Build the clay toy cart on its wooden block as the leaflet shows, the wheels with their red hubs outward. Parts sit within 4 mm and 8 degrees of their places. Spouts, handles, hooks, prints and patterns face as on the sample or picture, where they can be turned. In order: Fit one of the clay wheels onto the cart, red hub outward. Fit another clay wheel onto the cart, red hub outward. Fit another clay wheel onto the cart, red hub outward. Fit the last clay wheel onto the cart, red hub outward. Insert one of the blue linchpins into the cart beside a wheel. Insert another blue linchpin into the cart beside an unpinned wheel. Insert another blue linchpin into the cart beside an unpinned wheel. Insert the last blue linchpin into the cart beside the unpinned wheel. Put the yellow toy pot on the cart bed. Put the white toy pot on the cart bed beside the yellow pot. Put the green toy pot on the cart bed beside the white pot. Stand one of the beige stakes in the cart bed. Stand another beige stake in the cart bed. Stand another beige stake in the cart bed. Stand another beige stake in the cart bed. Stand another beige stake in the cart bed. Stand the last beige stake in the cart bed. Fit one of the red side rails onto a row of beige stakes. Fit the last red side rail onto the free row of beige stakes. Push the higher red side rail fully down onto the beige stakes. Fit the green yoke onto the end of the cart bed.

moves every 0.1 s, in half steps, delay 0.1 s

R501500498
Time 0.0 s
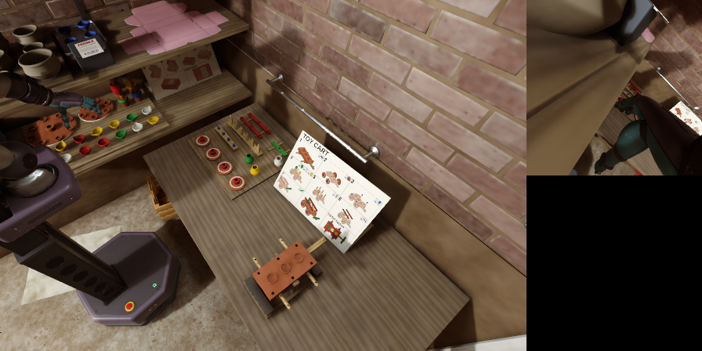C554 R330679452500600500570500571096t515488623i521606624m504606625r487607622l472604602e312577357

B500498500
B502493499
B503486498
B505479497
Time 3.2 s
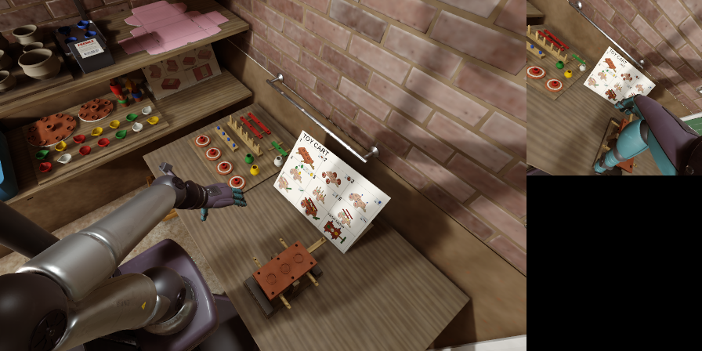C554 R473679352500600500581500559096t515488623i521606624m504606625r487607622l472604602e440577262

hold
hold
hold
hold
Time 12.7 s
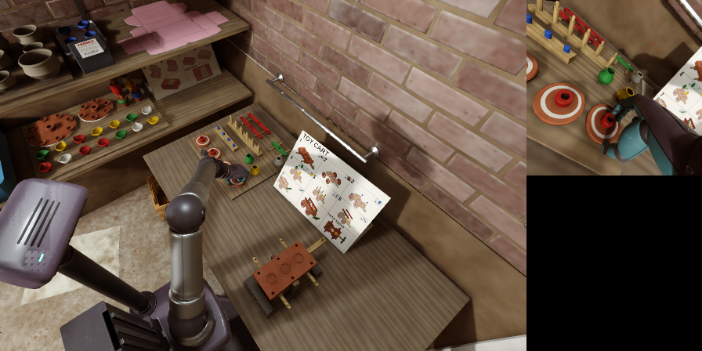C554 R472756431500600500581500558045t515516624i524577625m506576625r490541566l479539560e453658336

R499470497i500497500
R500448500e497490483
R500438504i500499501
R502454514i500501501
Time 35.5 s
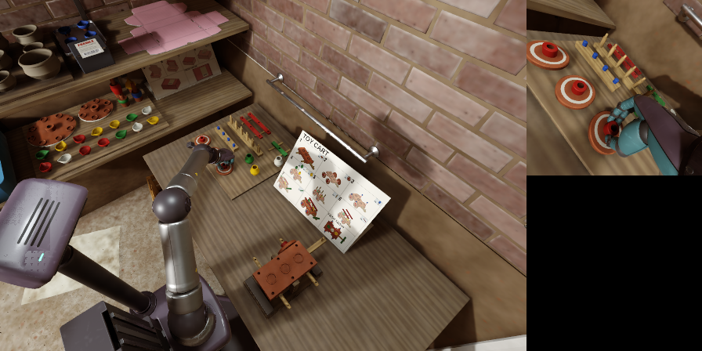C554 R457754453500600500556500583020t514530624i524564625m506564625r491540558l479540552e440666347

R518434469503510512500r499501499l500501499
R538436440504514520500t503519494i498488496m499491497
R556446413506516525500t504522492i498486495m499490496r499501499
R570458393507518527500t504525491i498485495m499489496r500502499l500501499
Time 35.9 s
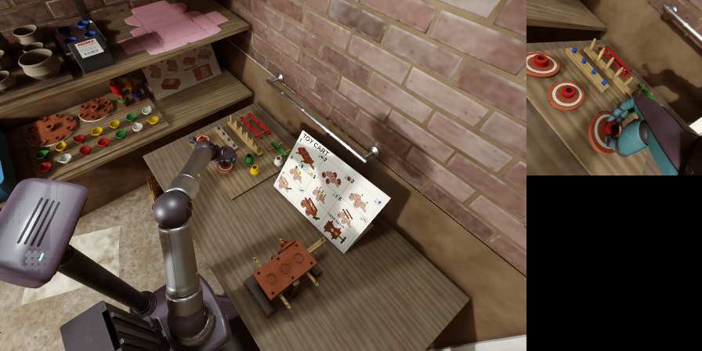C554 R462744445490599503561504579019t515530624i524564625m506564625r490541557l478541551e445658337

R576464385507518529500t504526490i498484495
R576466385505518528500
R576466385506518527500
R574468384506518527500
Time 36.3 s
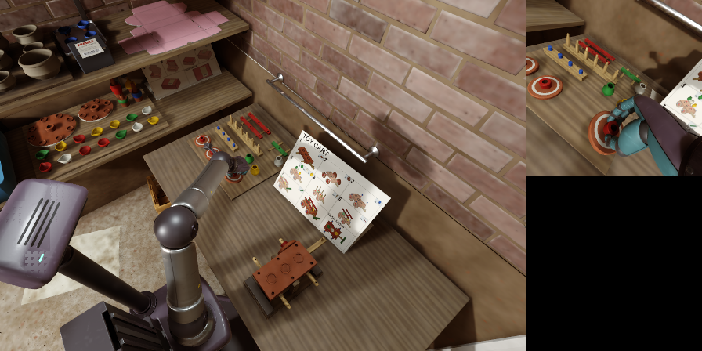C554 R474738425474596509569512572019t515530624i525564626m505564625r490543556l478542550e453649319

R574468384506518527500
R574468384506518527500
R574468384506518527500
R575468382506518527500
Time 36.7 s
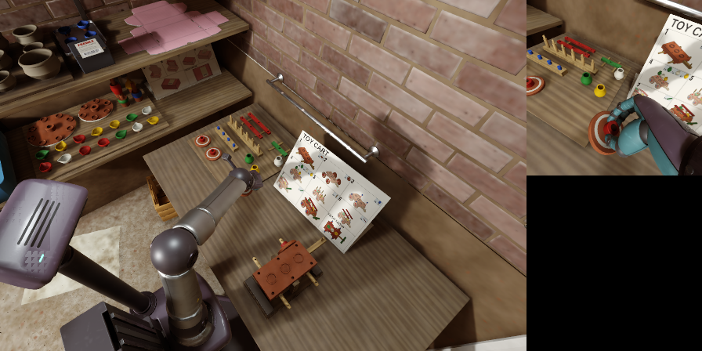C554 R488732403459589518574522563019t515530624i525564626m505564625r490543556l478542550e455645303

R573468381505518528500
R569468380505518528500
R566468381507518529500
R563468379507518527500
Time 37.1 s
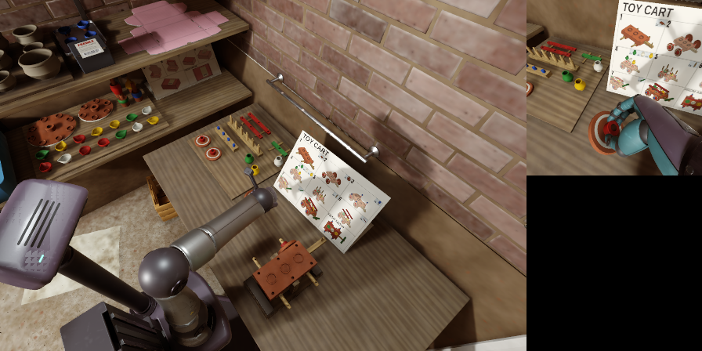C554 R500726382446580526576533556019t515530624i525564626m505564625r490543556l478542550e451643293

R562468376507520527500
R558468375506520527500
R556470374506518527500t503525491i496483494
R552470374505518528500
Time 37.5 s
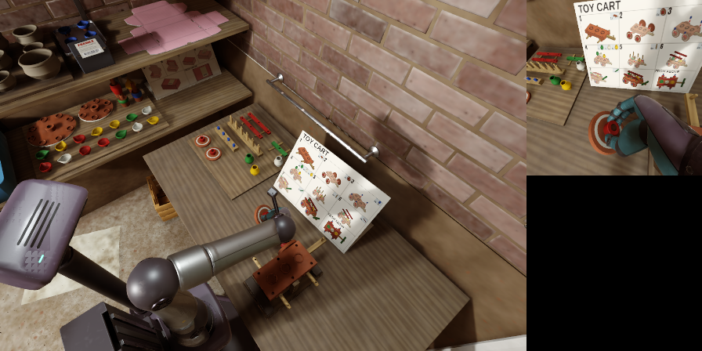C554 R509721364439571535577542549019t515530624i524564626m505564625r490543556l478542550e448643289

R551470372507518529500
R547470370507518529500
R545470369506518527500
R541472369506518527500
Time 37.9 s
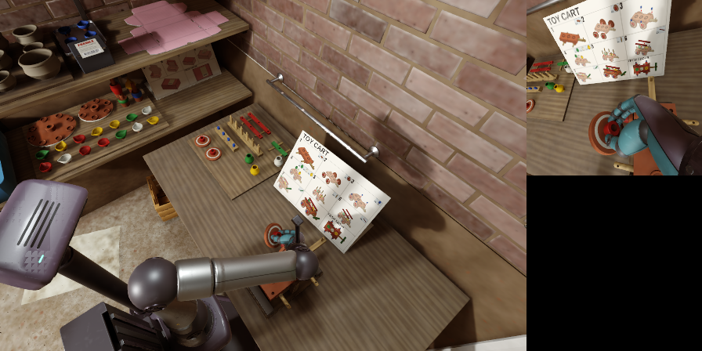C554 R517715341432558545574553542019t514530624i523564626m505564625r490543556l478542550e450643289

R539472369506518527500
R535472369507518529500
R533472368507518529500
R533472368505518528500
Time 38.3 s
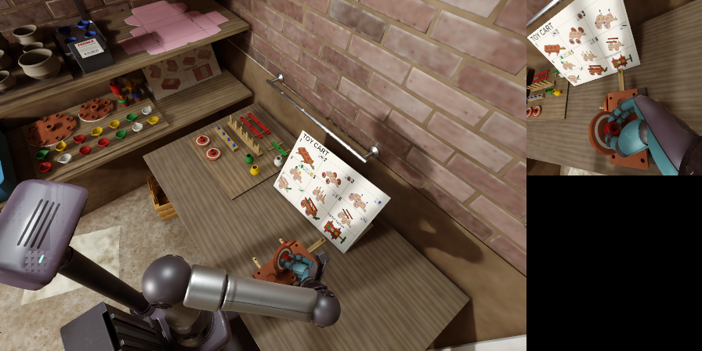C554 R524710319430544555569563536019t514530624i523564626m505564625r490543556l478542550e458644291

R533474368506518527500
R533484368507518529500
R531504372508520532500
R526536387509522535500
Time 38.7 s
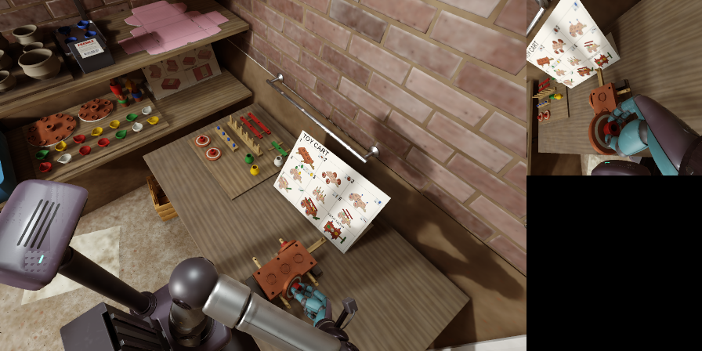C554 R529706296430530565561573531019t514530624i523564626m505564625r490543556l478542550e473647290

R520574412510524537500
R510606443509524535500e600548481
R503628469508522532500
R497632488507518529500
